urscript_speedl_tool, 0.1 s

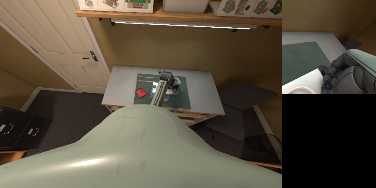R 278 739 469, -1 100 0, 93 0 37, 17, tips 20 38 148, 31 74 149, 8 74 149, -13 52 68. Camera 915, 0 88 47, 100 0 0

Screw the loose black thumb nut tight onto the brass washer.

speedl(in_tool([0.000, 0.000, 0.000, 0.01, 0.00, 1.49]), a=5)
rq_move(251)
set_thumb([-0.002, -0.019, 0.002])
set_index([0.000, 0.000, 0.000])
set_middle([0.000, 0.000, 0.000])
set_ring([0.000, 0.000, 0.000])
